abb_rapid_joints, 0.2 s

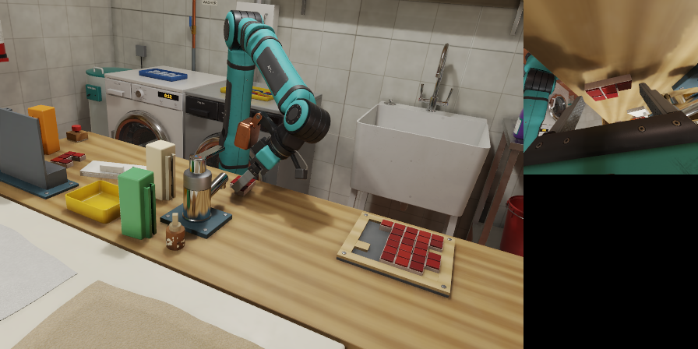R joints -34 0 112 -28 96 135, 507 170 30, -8 -61 -79, 99 -13 0, 97. Camera 1385 408 441, -89 -20 -40, -25 96 8
MoveAbsJ [-33.8,-0.5,111.7,-27.9,95.9,134.8], vmax, fine, tool0;
g_MoveTo 97.4;

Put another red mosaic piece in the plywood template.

MoveAbsJ [-33.8,-0.4,112.2,-27.9,95.2,135.1], vmax, fine, tool0;
